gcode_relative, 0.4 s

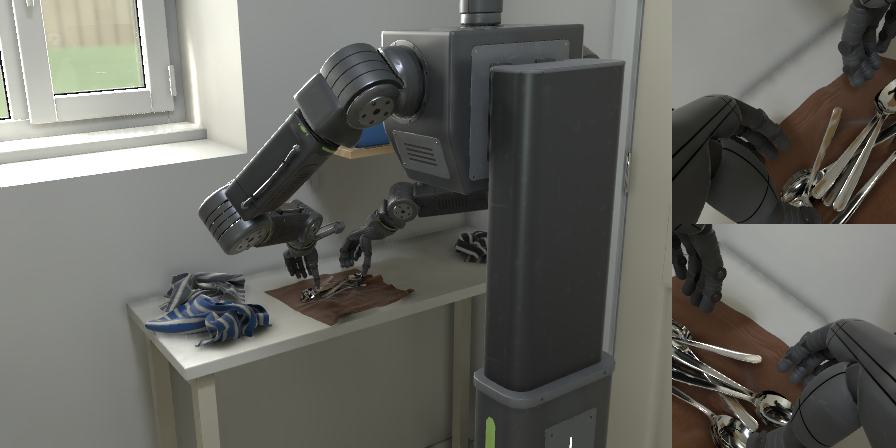R 518 -60 848, 0 25 -97, 99 15 4, 52, tips 13 7 105, 18 72 105, 3 72 105, -10 73 102, -23 75 92. L 520 51 848, -1 -23 -97, -98 21 -4, 50, tips 12 -8 104, 17 -71 105, 3 -71 105, -11 -71 102, -23 -73 92. Base. Camera -798 792 1420, 82 -50 -29, -53 -85 -3

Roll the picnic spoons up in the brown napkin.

T1 G91 G1 X-1.8 Y0.7 Z1.4 A0.0 B0.0 C0.0 S63.2
T1 M100 (thumb) -0.1 -3.8 0.0
T1 M100 (index) 0.0 4.7 0.1
T1 M100 (middle) -0.1 3.6 0.0
T1 M100 (ring) 0.0 4.6 0.1
T1 M100 (little) 0.5 3.2 -1.2
T2 G91 G1 X-1.4 Y5.5 Z0.5 A1.4 B-0.3 C-7.5 S60.1
T2 M100 (thumb) -0.1 3.6 0.0
T2 M100 (index) 0.1 -3.2 0.0
T2 M100 (middle) -0.1 -3.8 0.0
T2 M100 (ring) 0.0 -4.7 0.1
T2 M100 (little) 0.1 -3.0 -1.1
